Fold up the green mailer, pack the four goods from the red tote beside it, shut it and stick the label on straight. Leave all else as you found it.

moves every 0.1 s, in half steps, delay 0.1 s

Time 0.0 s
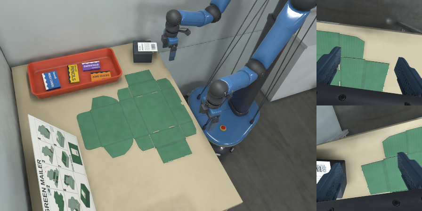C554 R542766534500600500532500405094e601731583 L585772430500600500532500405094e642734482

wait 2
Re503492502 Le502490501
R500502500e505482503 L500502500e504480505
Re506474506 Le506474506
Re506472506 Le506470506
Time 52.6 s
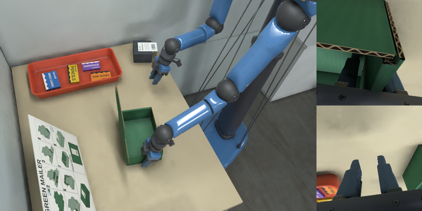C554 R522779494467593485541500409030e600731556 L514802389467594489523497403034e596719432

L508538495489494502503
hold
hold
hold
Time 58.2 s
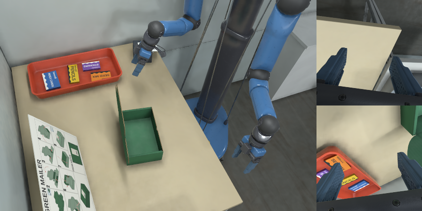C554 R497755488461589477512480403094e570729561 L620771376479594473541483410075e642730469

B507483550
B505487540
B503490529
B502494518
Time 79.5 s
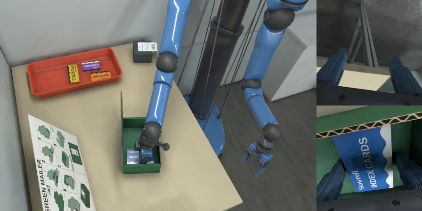C554 R511803395483598499508500400089e535722471 L637796381484594470555483418075e643755478

R502430501491500499500
R505412503487500499500
R505402503485500498500
R504404517487504499500
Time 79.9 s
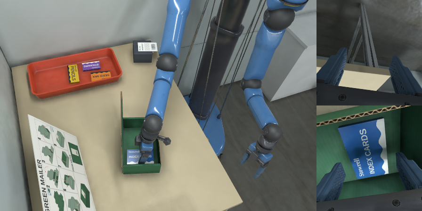C554 R511790395483598493508494400089e536730478 L637796381484594470555483418075e643755478

R497428550487512501500
R490460583489520502500
R485484602490524501500
R484496608493526500500
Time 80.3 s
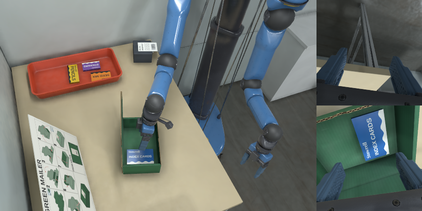C554 R511775405482597484500484401089e537740490 L637796381484594470555483418075e643755478

R484500611494528501500
R484502611493528503500
R483502610493528503500
R481502609494528501500
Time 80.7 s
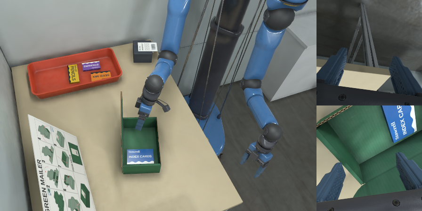C554 R508774429477596482481477405089e540750510 L637796381484594470555483418075e643755478

R480502610494528501500
R475504610494528501500
R469504608494530501500
R459504602497532501503
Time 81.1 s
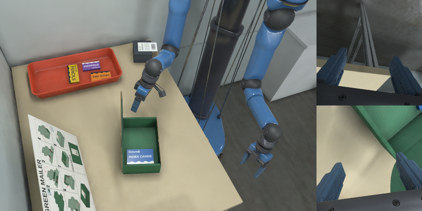C554 R504775452473595482462472412089e544755530 L637796381484594470555483418075e643755478

R441504593500532500500
R424506580503530499500
R411506567504528498500
R404504555502526497504
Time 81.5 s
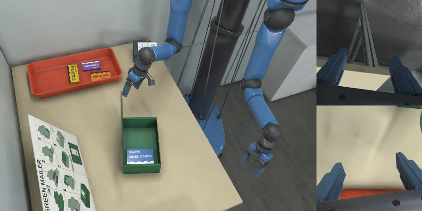C554 R492775473470594487442471423089e548756541 L637796381484594470555483418075e643755478

R398504549502526497500
R396504545504526498500
R397502544504524498500
R395502542504524498500
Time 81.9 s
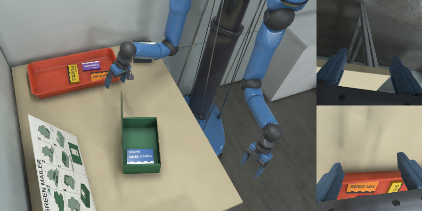C554 R470776484471596494428474436093e542755535 L637796381484594470555483418075e643755478

R395502542502524497500
R395502542502524497500
R395502542504524498500
R395502542504524498500
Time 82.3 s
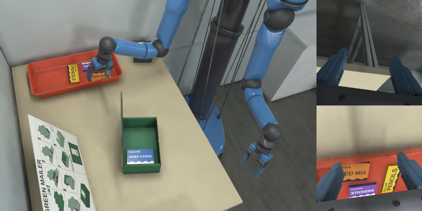C554 R448777494474596501417478449093e527753529 L637796381484594470555483418075e643755478

R396502541502524497500
R396500541502524497500
R397500544502524497500
R413500537503520499500
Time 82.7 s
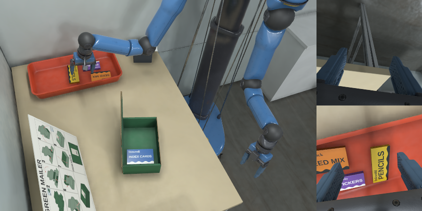C554 R426778503478597507408482465093e510746526 L637796381484594470555483418075e643755478

R452500519503510499500
hold
hold
R500498500499500502500
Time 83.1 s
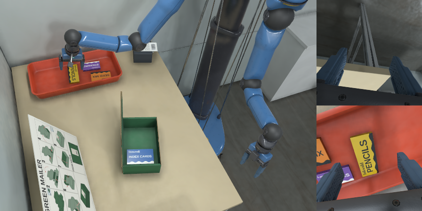C554 R414778508480597511405484473093e500741525 L637796381484594470555483418075e643755478

hold
hold
hold
R492530523504500490489
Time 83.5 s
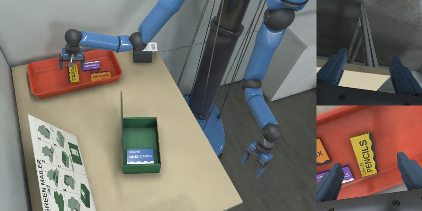C554 R414778508479597510405483473093e500741525 L637796381484594470555483418075e643755478

R486560545507500481480
R483570549508502479500
R485566543508502484478
R492556528504500490500
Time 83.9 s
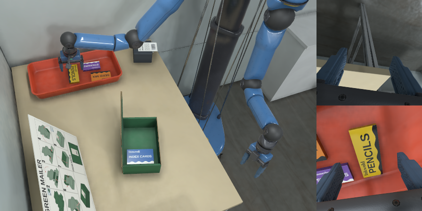C554 R412789516491598515404495473089e495738527 L637796381484594470555483418075e643755478

R497544512502500497500
R500538504
R499534502
R500522500
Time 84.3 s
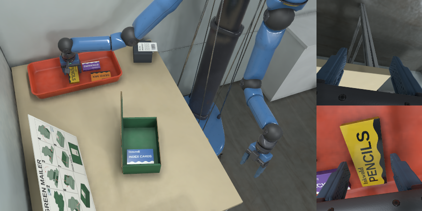C554 R411800520496598517404500474071e491735527 L637796381484594470555483418075e643755478

hold
hold
R500500500500500500460
R500500500500500500460
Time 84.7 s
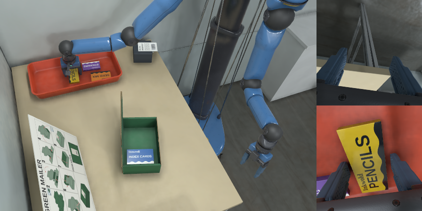C554 R411803520495598517404500474071e491735527 L637796381484594470555483418075e643755478

R500498500500500500460
hold
hold
R502500501500500500460
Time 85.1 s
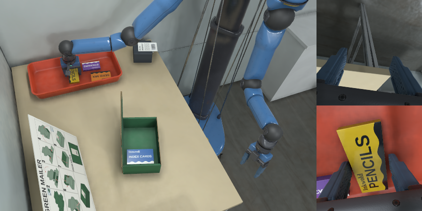C554 R411803520495598517404500474058e491735527 L637796381484594470555483418075e643755478

R502500501500500500490
R500500500500500500490
R500500500500500500490
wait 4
R500470500498500503500
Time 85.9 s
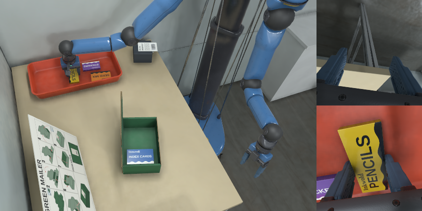C554 R411803520495598517404500474053e491735527 L637796381484594470555483418075e643755478

R500436500496500507500
R500412500493500515500
R508406498493498519500
R529422488494492517500
